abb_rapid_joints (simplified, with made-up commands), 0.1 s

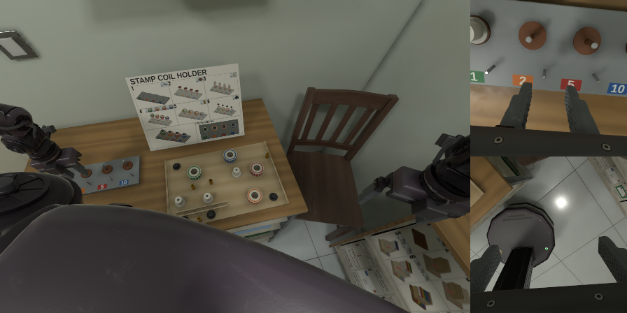R joints -35 129 36 131 -65 19 158, 372 -241 293, 0 0 -100, 0 -100 0, 110. L joints 56 105 -99 83 -49 13 -72, 203 662 99, 0 0 -100, 58 -82 0, 37. Torso joints 849. Base. Head 22 58. Camera 117 28 726, 49 20 -85, 38 -93 0
T_ROB_R: MoveAbsJ [-35.1,128.8,36.1,130.8,-64.7,19.2,158.4], v10, fine, tool0;
T_ROB_R: g_MoveTo 110.0;
T_ROB_L: MoveAbsJ [55.7,105.0,-98.6,83.2,-48.8,12.7,-72.4], v10, fine, tool0;
T_ROB_L: g_MoveTo 36.8;
Set_torso [849.2];
Set_base [0.0,0.0,0.0];
Set_head [22.1,58.0];

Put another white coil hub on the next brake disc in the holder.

T_ROB_R: MoveAbsJ [-35.1,128.8,36.0,130.8,-64.7,19.2,158.4], v10, fine, tool0;
T_ROB_L: MoveAbsJ [55.6,107.4,-97.7,94.4,-48.6,6.7,-65.8], v500, fine, tool0;
